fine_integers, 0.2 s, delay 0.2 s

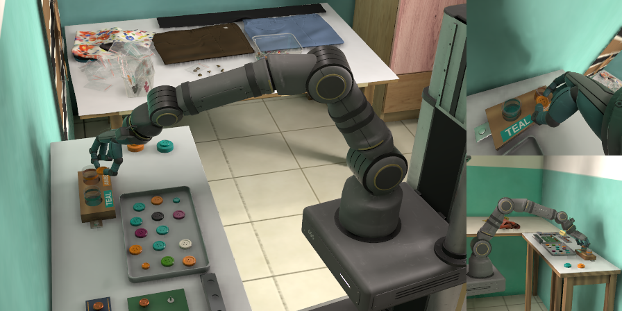R 612 -174 60, 41 17 -89, 39 -92 0, 11, tips 15 22 91, 15 54 92, 5 38 54. Base. Camera 758 931 847, -30 -76 -57, -93 37 0
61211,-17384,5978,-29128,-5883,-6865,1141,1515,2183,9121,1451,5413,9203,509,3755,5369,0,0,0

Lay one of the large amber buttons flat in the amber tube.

63278,-20603,5914,-29188,-5911,-6867,0,1421,2598,8912,1548,4825,8912,509,3777,5337,-4,-1,0
